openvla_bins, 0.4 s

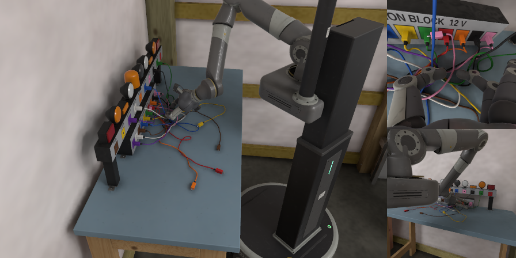R -115 -90 1616, -70 31 64, 29 -69 66, 20, tips 0 -23 158, 30 123 158, 0 21 161, -30 124 157. Base. Camera 1778, 0 -80 -60

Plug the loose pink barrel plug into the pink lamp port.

128 128 128 127 128 128 11 128 130 128 128 128 128 128 123 128 128 128 128 128 128 128
